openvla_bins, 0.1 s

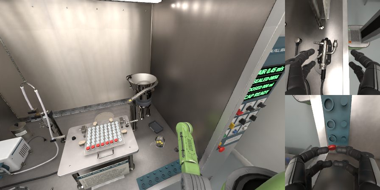R 320 428 774, 28 89 36, -30 -28 91, 14, tips 19 -15 131, 18 15 131, -18 8 128, -18 -8 128. L -539 493 490, 47 65 60, 35 48 -80, 94, tips 19 55 146, 18 -55 147, -18 -55 146, -18 55 146. Base. Head -21 31. Camera 831, 0 -86 -52

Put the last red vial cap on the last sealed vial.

115 118 120 135 124 127 0 128 128 128 128 128 128 128 128 128 128 128 128 128 128 128 128 128 128 191 128 128 128 128 128 128 128 128 128 128 128 128 128 128 128 128 128
